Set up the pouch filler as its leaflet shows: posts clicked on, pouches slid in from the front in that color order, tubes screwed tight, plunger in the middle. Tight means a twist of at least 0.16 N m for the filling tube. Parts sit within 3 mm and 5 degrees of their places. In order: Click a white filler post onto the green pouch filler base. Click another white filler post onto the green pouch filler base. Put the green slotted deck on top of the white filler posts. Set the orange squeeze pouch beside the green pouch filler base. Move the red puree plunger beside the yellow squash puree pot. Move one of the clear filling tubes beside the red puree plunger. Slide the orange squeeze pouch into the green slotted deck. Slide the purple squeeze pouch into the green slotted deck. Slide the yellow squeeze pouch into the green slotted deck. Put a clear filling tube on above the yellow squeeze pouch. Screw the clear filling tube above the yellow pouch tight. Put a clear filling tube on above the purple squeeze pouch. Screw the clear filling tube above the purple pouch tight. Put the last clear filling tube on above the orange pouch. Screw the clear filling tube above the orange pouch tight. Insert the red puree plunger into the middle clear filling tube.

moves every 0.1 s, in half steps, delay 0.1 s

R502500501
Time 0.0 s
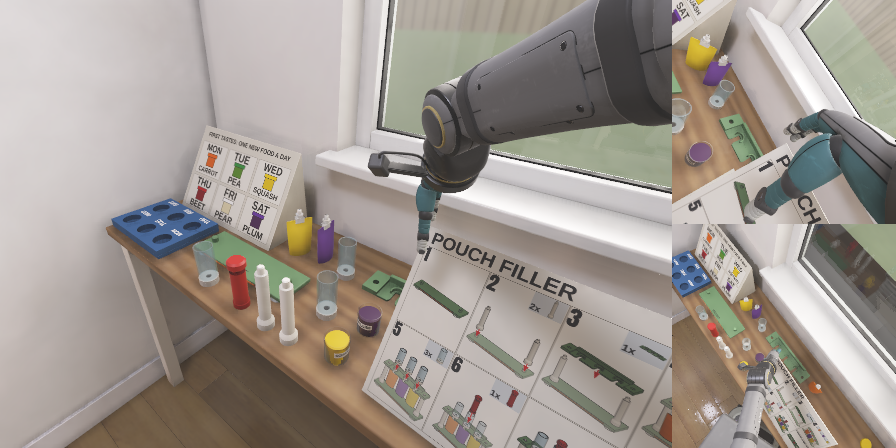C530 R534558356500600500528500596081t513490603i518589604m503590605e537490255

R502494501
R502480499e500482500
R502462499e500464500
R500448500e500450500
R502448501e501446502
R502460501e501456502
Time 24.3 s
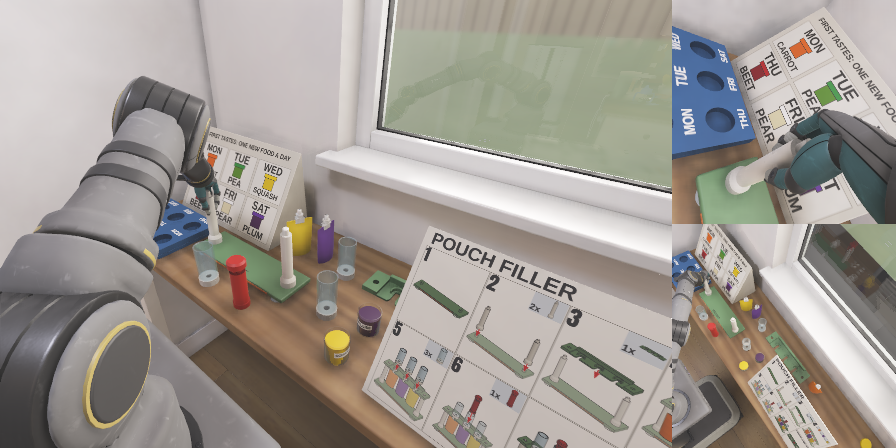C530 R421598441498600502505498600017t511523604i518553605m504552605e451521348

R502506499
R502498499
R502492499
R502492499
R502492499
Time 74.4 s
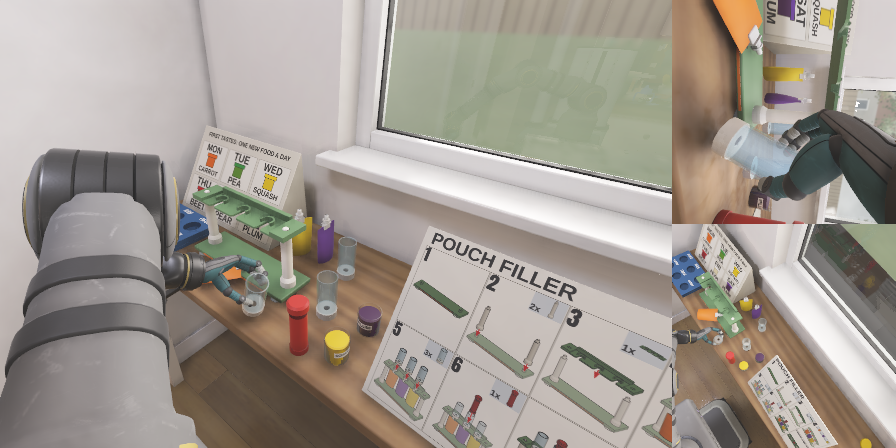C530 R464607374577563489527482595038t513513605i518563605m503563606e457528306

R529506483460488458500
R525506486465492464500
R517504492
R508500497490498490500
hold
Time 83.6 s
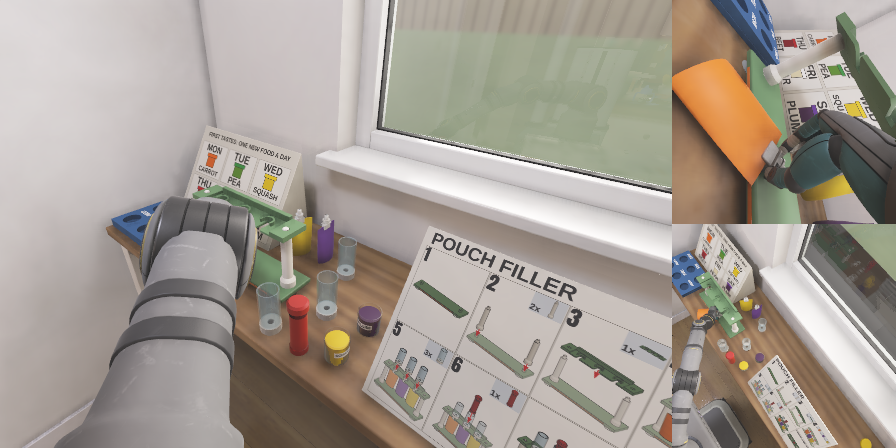C530 R448620412525593528474478594006t512525604i513551605m505537560e471539313

R497482500501502484500t501505499i501496499m500500497
R495474496500502477500t501503499i501497499
R496472495501502474500i500497499m500500497
R499478496
R500486497500500490500m500500499
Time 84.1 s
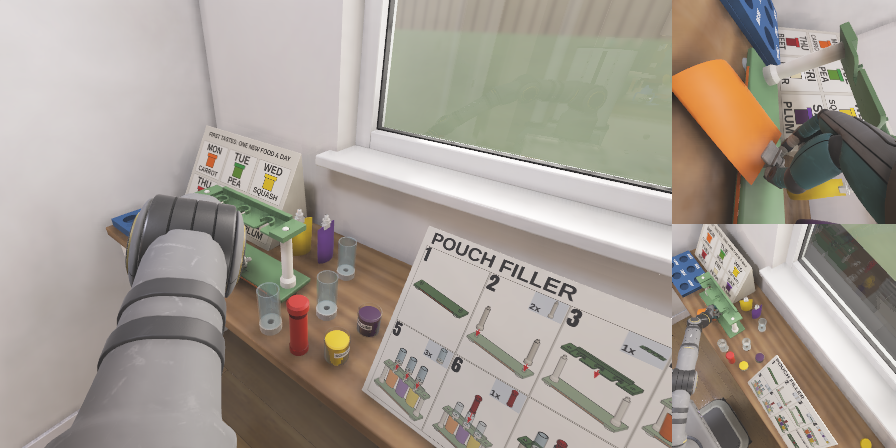C530 R447616412537588528472481594007t513525604i513552605m506537556e468538312

R500494497499500496500
hold
hold
hold
R502490496499502488500
R504480492497504477500
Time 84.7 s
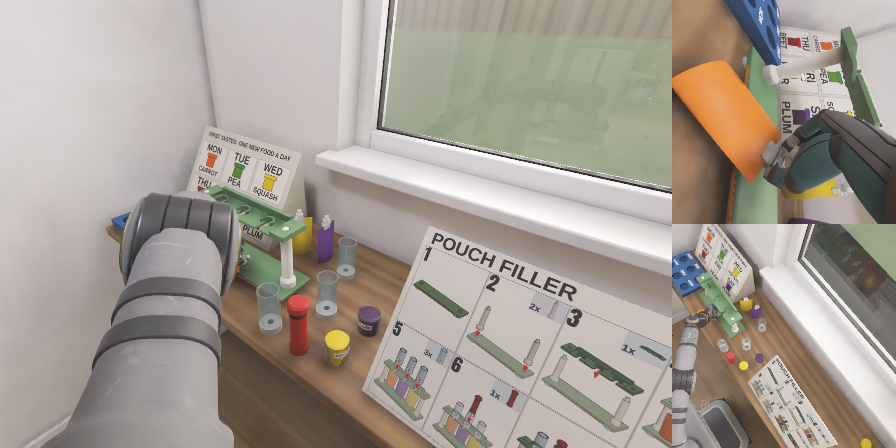C530 R447615411539588528472483594007t513525604i513552605m506537556e467538312

R504474489496504468500
R505472486494506466500
R506472485493506468500
R507474482494508466500
R507474482496506465500
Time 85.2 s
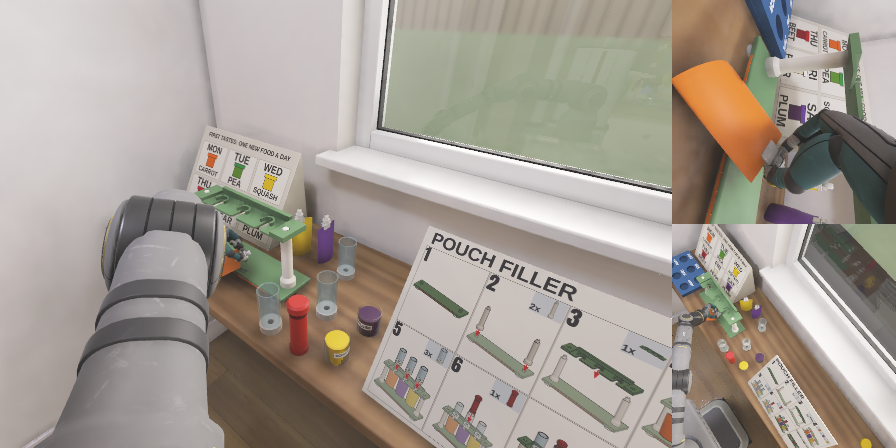C530 R449610409558578523473492596007t513525604i513552605m506537556e463539310

R505474481498506464500
R504474482499504463500
R503476480502502463500
R503478480505498464500
R501480479508496464500
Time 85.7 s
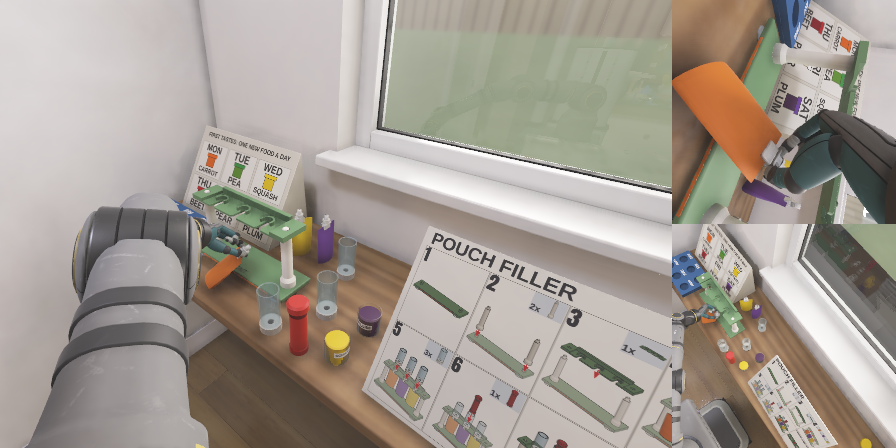C530 R450604405577561521474499597007t513525604i513552605m506537556e457540309

R499482478509494463500t499504499
R497484477511494461500
R496488475512492463500
R496488475512492463500
R496492475512492466500
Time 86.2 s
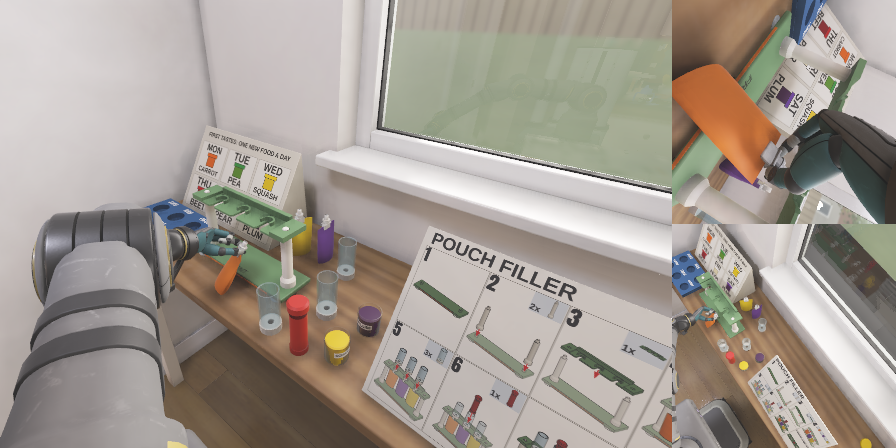C530 R450600401589537528470500595007t512525604i513552605m506537556e452539306

R493494475512492466500
R495496474512492466500e484512492
R495498476512492466500e486516491
R495500476511492469500
R493502478511492471500
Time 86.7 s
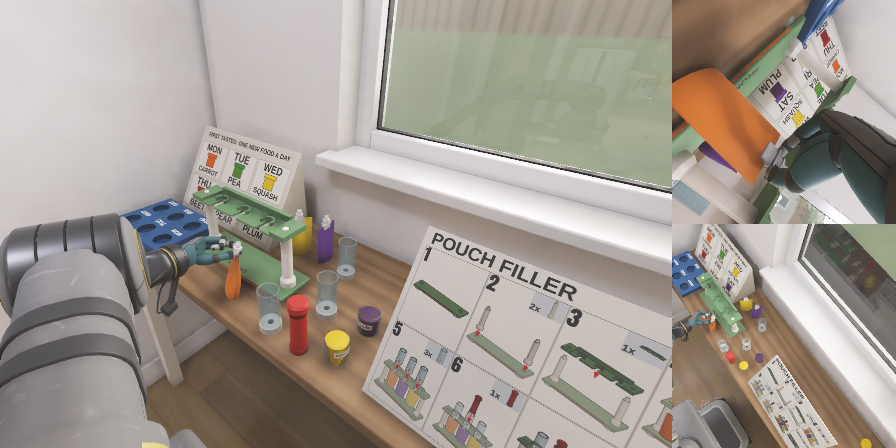C530 R448599396593511536464500593007t512525604i513552605m506537556e448541304

R491502479511494474500
R488502481510494480500
R487502487
R487502490
R491500494500500497500
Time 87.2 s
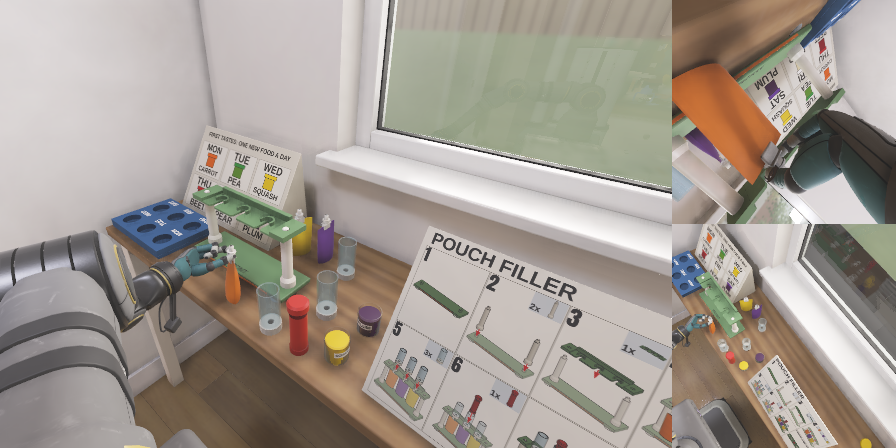C530 R446599393592495540460500592007t512525604i513552605m506537556e445544302

R496500495
hold
hold
hold
R502500499502500496500
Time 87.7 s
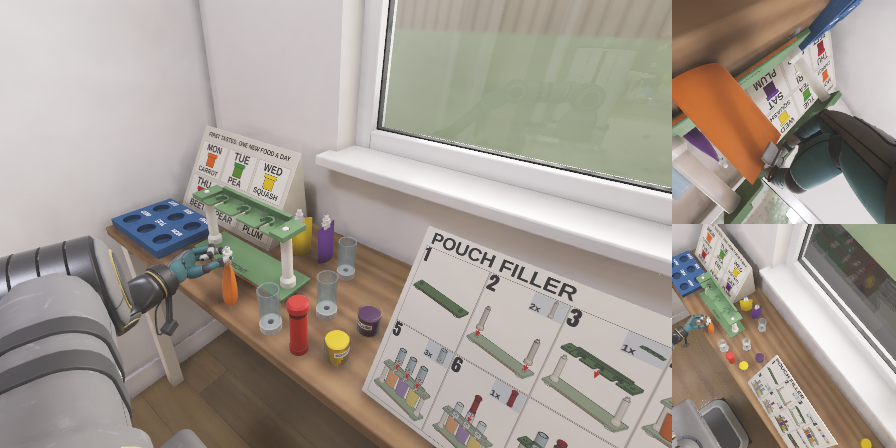C530 R445599392592494540460500592007t512525604i513552605m506537556e445545302

R502502499504500492500
R502504499504500492500
R503504500504500495500
Rt501504500
hold
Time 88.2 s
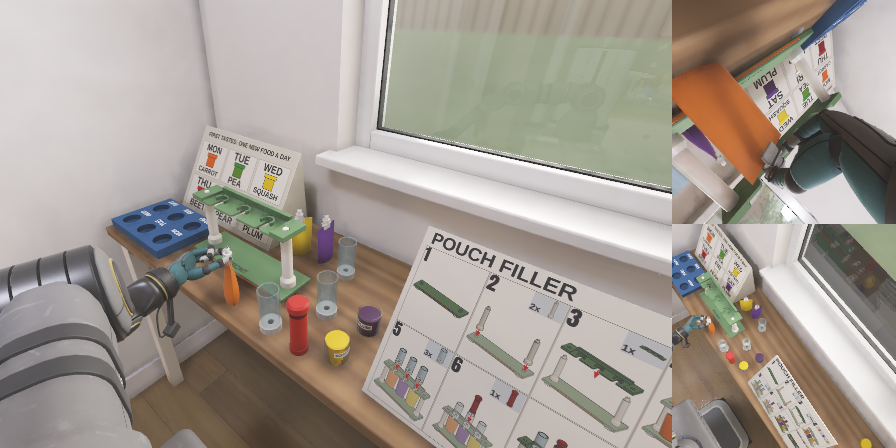C530 R445599392591490539460500592007t512525604i513552605m506537556e444548301

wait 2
Rt501503499i500498499
Rt500501500i500499500
Rt500499500i500501500
Rt500498500i500501500
Rt500498500i500502500
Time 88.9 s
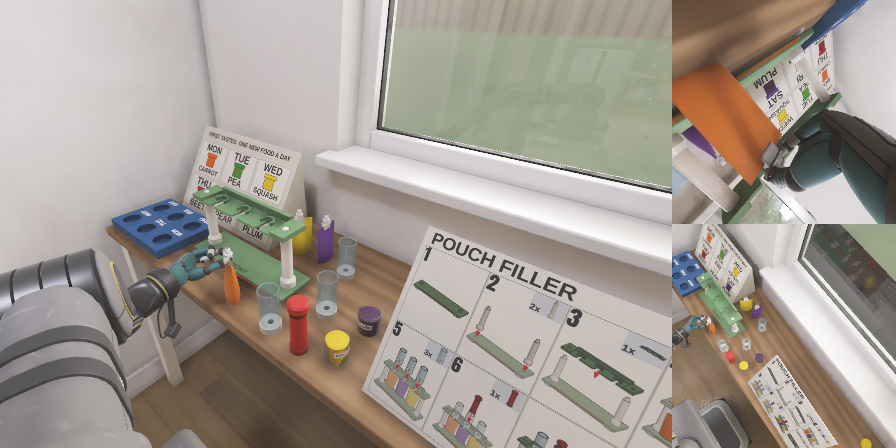C530 R445600392591489539460500592009t512523604i513553605m506537556e444548301

Rt500497500i500503500
Rt500495500i500506500m500500501
Rt501490500i500511500m500500502
Rt501491500i500510500
Rm500500504
Rm500500504
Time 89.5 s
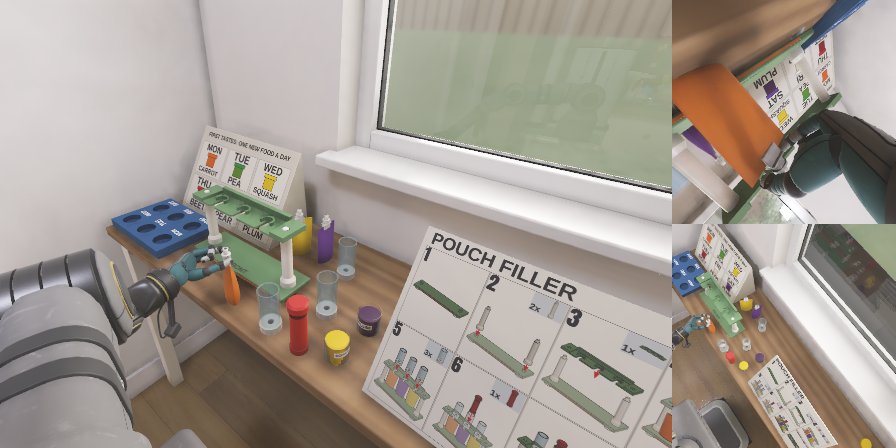C530 R445600392591489539460500592025t512514605i513565605m506537558e444548301

Rm500500504
hold
hold
hold
R488486494
R476472488
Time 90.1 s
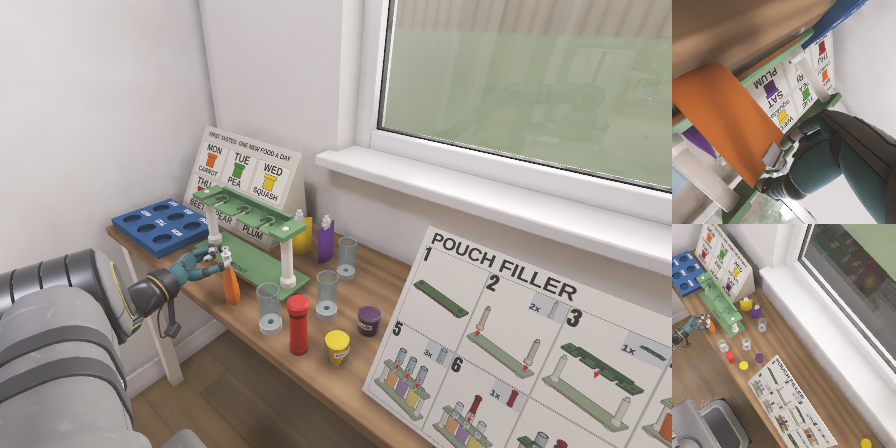C530 R445600392591489539460500592027t513512604i513566605m506537562e444548301

R466462486
R468460484
R476472488
hold
R498494497
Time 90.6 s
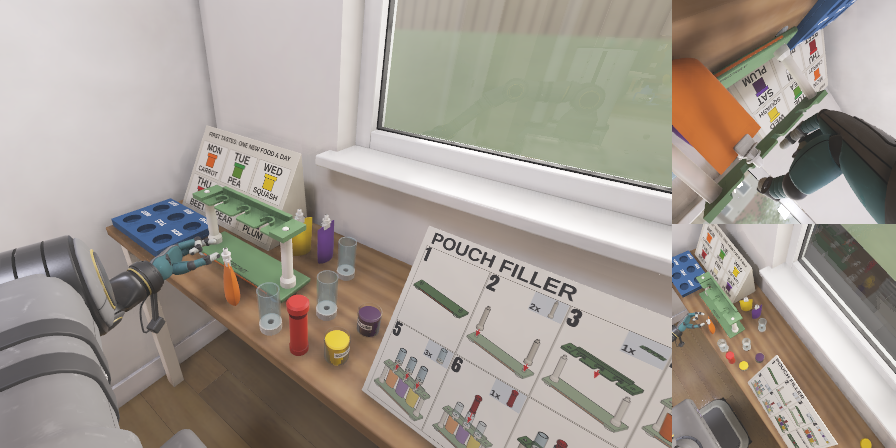C530 R439593389591489540460500592027t513512604i513566605m506537562e442543300

hold
hold
hold
Rt500499500i500502501
Rt500495501i501507502m499500510
Rt500487501i502515501m498511529
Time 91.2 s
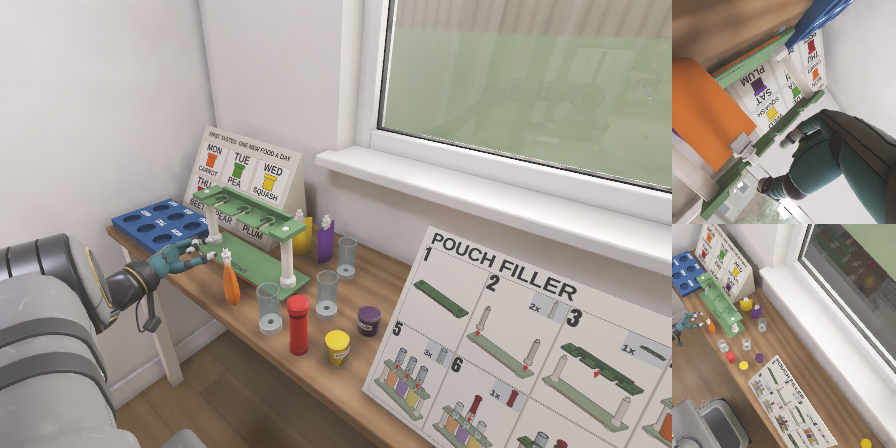C530 R438593389591489539460500592030t513511605i513569606m505537565e442543300

Rt500481499i504516499m498537539
Rt500483498i504515498m499549531
Rm500536514
Rm500519501
Rm500509499
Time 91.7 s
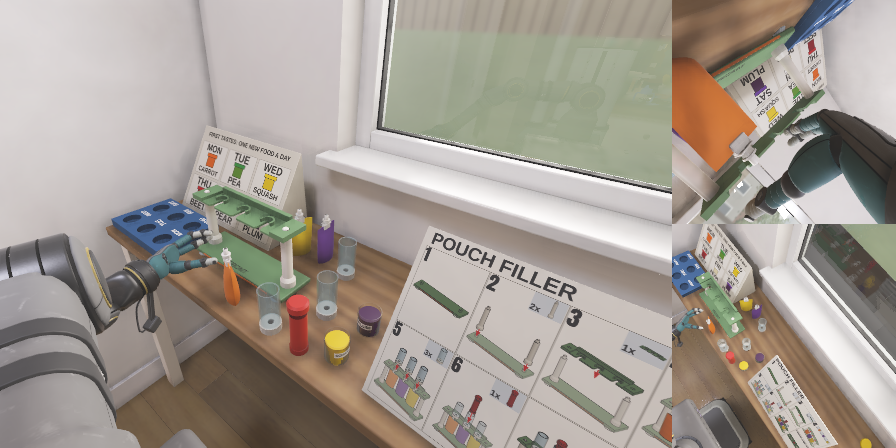C530 R438593389591489539460500592081t512490603i517588605m503584606e442543300

hold
R493496488505500514500t500505501i500494501m500493500
R476494465512500536500t500510501i500489501m500488500
R460492445520500555500t500515501i500490500m500488500
R451490432523502566500t500512500i500494499m500488500
